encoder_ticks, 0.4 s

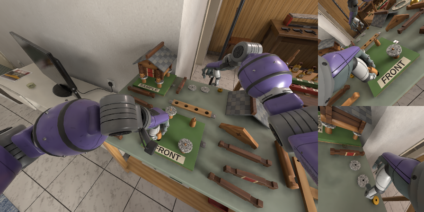R joints 89 29 -30 58 51 -69 -14, 705 -263 59, 0 0 -100, 93 36 0, 36, tips 15 12 112, 15 83 113, 6 43 74, -10 40 66. L joints 82 35 -66 136 39 -86 46, 395 2 61, -1 0 -100, -78 63 1, 15, tips 15 -30 124, 24 -60 126, 6 -61 125, -10 -44 55. Torso joints 364. Base. Head 0 48. Camera 184 0 441, 67 0 -74, 0 -100 0
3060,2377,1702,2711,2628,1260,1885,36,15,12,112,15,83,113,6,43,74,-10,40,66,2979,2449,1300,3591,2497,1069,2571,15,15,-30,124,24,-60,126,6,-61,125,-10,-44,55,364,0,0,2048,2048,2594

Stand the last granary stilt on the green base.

3060,2377,1702,2711,2628,1261,1885,37,15,12,111,15,83,114,6,43,74,-10,40,66,2972,2450,1295,3588,2487,1076,2569,1,16,-46,119,22,-50,123,6,-54,122,-10,-43,56,364,0,0,2048,2047,2593
